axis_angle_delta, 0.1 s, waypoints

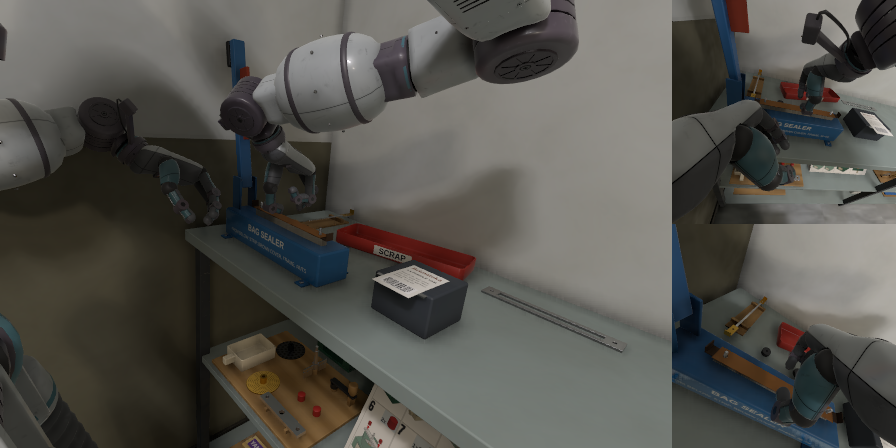R 470 204 107, 3 0 -100, 100 -3 3, 21, tips 24 30 133, 25 87 135, 8 54 93. L 293 273 107, 6 -71 -70, -98 -19 11, 30, tips 21 -33 153, 30 -83 155, 6 -83 155. Base. Camera -27 -439 334, 68 68 -29, 72 -68 10

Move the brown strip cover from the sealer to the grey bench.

right position: 0.0 0.0 -1.7; gripper: 2.0; thumb: 0.0 -0.1 0.0; index: 0.0 0.0 0.0; middle: 0.0 0.0 0.0
left position: 0.0 0.0 0.0; rotation: 0.46 -0.82 -0.35 0.5; gripper: 3.1; thumb: 0.0 0.0 0.0; index: 0.0 0.0 0.0; middle: 0.0 0.0 0.0
base: 0.0 0.0 0.0
